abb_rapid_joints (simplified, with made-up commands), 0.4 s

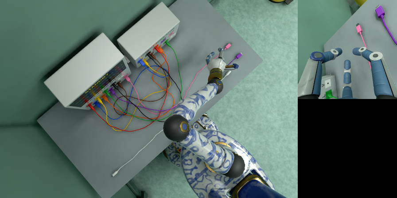R joints -22 61 -66 129 158 31 80, 461 -365 100, 42 -70 -58, -27 51 -82, 31, tips 0 -23 147, 20 12 147, -20 12 147. Torso joints 567. Base. Camera 454 125 1274, 6 -5 -100, -66 -75 0
MoveAbsJ [-21.8,61.3,-66.1,128.6,157.6,30.9,80.5], v10, fine, tool0;
g_MoveTo 30.6;
Set_thumb [0.0,-23.2,146.7];
Set_index [20.2,11.7,146.7];
Set_middle [-20.3,11.6,146.6];
Set_torso [567.5];
Set_base [0.0,0.0,0.0];

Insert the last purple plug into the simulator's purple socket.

MoveAbsJ [-20.5,66.8,-66.9,123.6,151.5,16.7,100.3], v150, fine, tool0;
g_MoveTo 30.7;
Set_thumb [0.0,-23.8,147.2];
Set_index [20.1,11.7,146.8];
Set_middle [-20.2,11.6,146.6];
